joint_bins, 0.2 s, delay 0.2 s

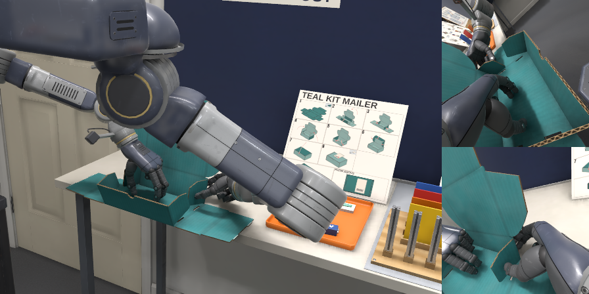R joints 69 58 -113 85 136 -25 -20, 481 -111 841, -11 84 -53, 99 13 0, 37, tips 16 21 125, 24 73 125, 6 73 125, -10 40 66, -21 40 59. L joints 37 77 -113 90 101 -36 -45, 431 37 817, 4 1 -100, -5 100 0, 53, tips 15 -16 124, 24 -87 124, 6 -82 125, -9 -41 63, -22 -39 57. Torso joints 573. Base. Camera -469 -616 1344, 85 41 -33, 45 -89 5

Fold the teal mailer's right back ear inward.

123 129 133 120 128 114 123 94 128 128 128 128 128 128 128 128 128 128 128 128 128 128 128 128 128 128 128 128 128 128 152 128 128 128 128 128 128 128 128 128 128 128 128 128 128 128 128 128 128 128
